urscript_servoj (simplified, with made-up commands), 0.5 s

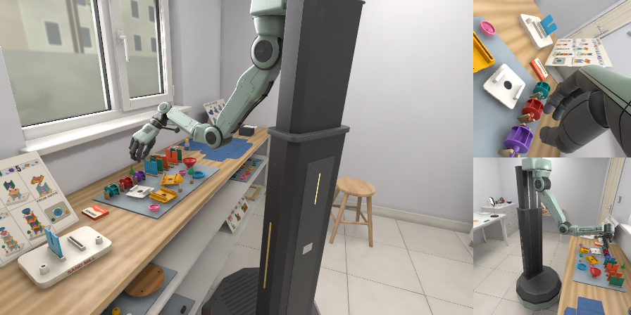R joints -19 29 78 47 -97 -101, 586 338 147, 23 27 -94, -55 83 10, 21, tips 19 36 148, 31 76 150, 8 76 150, -13 48 80. Torso joints 636. Base. Camera -619 633 595, 76 -55 -35, -57 -82 4
servoj([-0.3303, 0.5061, 1.3580, 0.8144, -1.6856, -1.7579])
rq_move(208)
set_thumb([0.019, 0.036, 0.148])
set_index([0.031, 0.076, 0.150])
set_middle([0.008, 0.076, 0.150])
set_ring([-0.013, 0.048, 0.080])
set_torso([0.636])
set_base([0.000, 0.000, 0.0000])

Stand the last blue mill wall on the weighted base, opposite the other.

servoj([-0.1918, 0.6288, 1.1018, 0.8324, -1.6775, -1.9841])
set_base([0.000, 0.000, -0.0003])
